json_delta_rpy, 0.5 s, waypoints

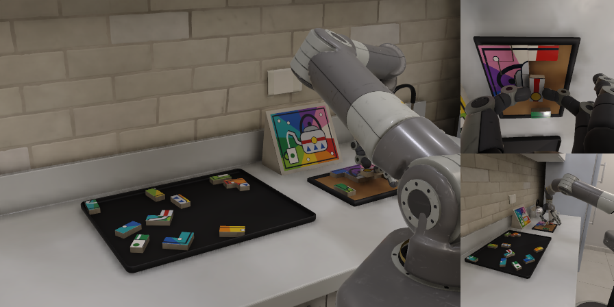R 388 -569 47, 0 9 -100, -88 46 4, 19, tips 0 -23 158, 30 110 168, 0 19 160, -30 113 167. Base. Camera -93 733 562, 55 -76 -33, -81 -58 -1

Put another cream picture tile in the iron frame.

{"arm": {"position": {"x": -8.7, "y": -20.4, "z": -4.4}, "rotation": {"roll": -0.6, "pitch": 0.2, "yaw": 2.6}, "grip": 0.03, "thumb": {"thumb_x": 0.0, "thumb_y": 3.1, "thumb_z": -1.2}, "index": {"index_x": 0.0, "index_y": -0.3, "index_z": 0.2}, "middle": {"middle_x": 0.0, "middle_y": -3.0, "middle_z": -1.2}, "ring": {"ring_x": 0.0, "ring_y": 3.7, "ring_z": -2.9}}}
